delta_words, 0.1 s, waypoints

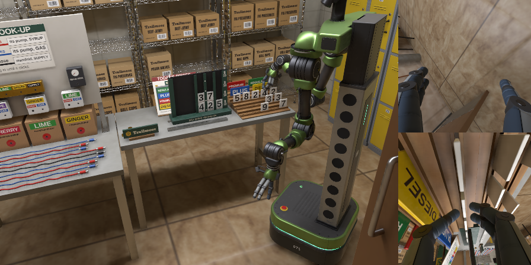R 423 898 2196, -40 90 -17, 31 -4 -95, 18, tips 0 -18 146, 12 17 147, -12 17 147. L 253 1067 1221, -38 81 -45, 52 59 62, 126, tips 0 75 145, 12 -74 147, -12 -74 147. Base. Camera 1760, -3 49 87, 100 6 0

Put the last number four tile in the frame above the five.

R down 26 tipaway 1 close 6t500505500i500495500m500494500 L near 1 B500500501
